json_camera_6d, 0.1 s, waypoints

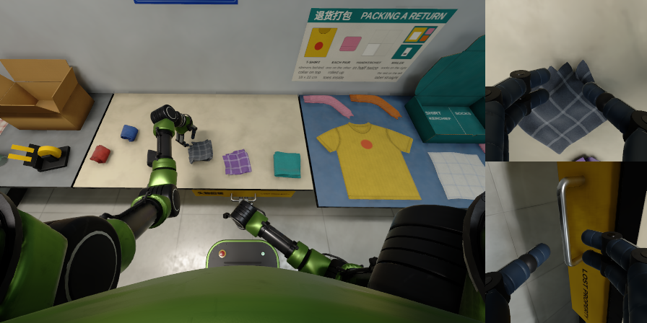R 5 208 909, 0 -21 98, 1 -98 -21, 31, tips 0 -25 146, 12 24 147, -12 24 146. L -270 -109 970, -3 51 86, 59 -68 43, 32, tips 0 25 145, 12 -24 147, -12 -24 146. Base. Head 0 62. Camera 1665, 0 -47 -88
{"right": {"position": [0.005, 0.208, 0.909], "rotation": [-1.000, -0.007, 0.002, 0.006, -0.978, -0.208], "gripper": 0.031, "thumb": [0.000, -0.025, 0.146], "index": [0.012, 0.024, 0.147], "middle": [-0.012, 0.024, 0.146]}, "left": {"position": [-0.270, -0.109, 0.970], "rotation": [-0.806, -0.522, 0.279, 0.591, -0.683, 0.428], "gripper": 0.032, "thumb": [0.000, 0.025, 0.145], "index": [0.012, -0.024, 0.147], "middle": [-0.012, -0.024, 0.146]}, "base": [0.000, 0.000, 0.000], "head": [0.000, 1.084]}

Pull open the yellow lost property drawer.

{"right": {"position": [0.004, 0.206, 0.914], "rotation": [-1.000, -0.007, 0.001, 0.007, -0.978, -0.208], "gripper": 0.026, "thumb": [0.000, -0.019, 0.144], "index": [0.012, 0.020, 0.146], "middle": [-0.012, 0.021, 0.146]}, "left": {"position": [-0.270, -0.109, 0.970], "rotation": [-0.802, -0.529, 0.280, 0.597, -0.680, 0.426], "gripper": 0.032, "thumb": [0.000, 0.025, 0.145], "index": [0.012, -0.024, 0.147], "middle": [-0.012, -0.024, 0.146]}, "base": [0.000, 0.001, 0.000], "head": [0.003, 1.083]}
